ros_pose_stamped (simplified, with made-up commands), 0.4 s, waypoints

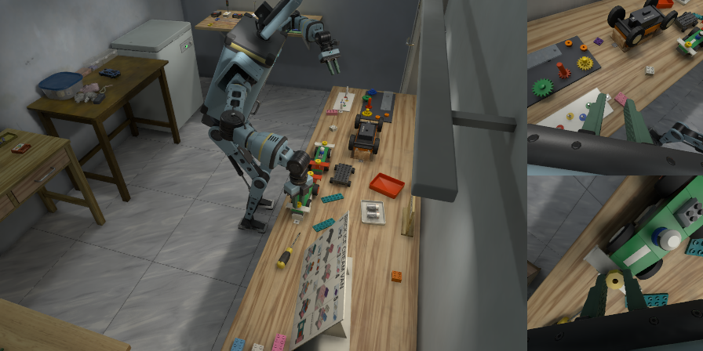R 397 -686 76, 1 0 -100, 63 77 1, 24. L 450 244 219, 44 -54 -72, -79 -62 -1, 27. Base. Camera 554 -1750 1127, -21 74 -64, 97 23 -4
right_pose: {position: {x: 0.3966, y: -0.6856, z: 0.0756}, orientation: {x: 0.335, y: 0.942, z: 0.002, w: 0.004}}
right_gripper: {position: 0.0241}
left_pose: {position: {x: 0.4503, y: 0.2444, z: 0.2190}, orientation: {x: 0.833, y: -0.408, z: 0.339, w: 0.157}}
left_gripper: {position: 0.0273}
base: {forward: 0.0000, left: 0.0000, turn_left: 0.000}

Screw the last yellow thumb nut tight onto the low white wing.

right_pose: {position: {x: 0.3967, y: -0.6855, z: 0.0755}, orientation: {x: 0.568, y: 0.823, z: 0.001, w: 0.005}}
right_gripper: {position: 0.0142}
left_pose: {position: {x: 0.4503, y: 0.2444, z: 0.2190}, orientation: {x: 0.833, y: -0.408, z: 0.339, w: 0.158}}
